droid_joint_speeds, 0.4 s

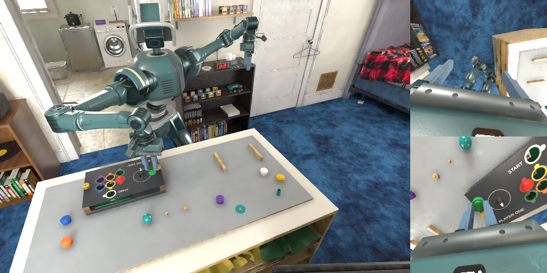R joints 71 93 -65 117 -86 94 87, 336 -432 1002, 1 0 -100, -88 -47 -1, 22. L joints 128 69 -97 106 112 -113 71, 371 347 1172, 0 0 -100, 50 -86 0, 110. Torso joints 400. Base. Camera 841 -830 1573, -44 68 -58, 85 53 -2

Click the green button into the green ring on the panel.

[0.17, 0.99, -0.34, 0.51, 0.15, -0.26, -0.47, 1.00, 0.00, 0.00, 0.00, -0.01, 0.00, 0.00, 0.00, 0.00, 0.000, 0.000, 0.000, 0.000]
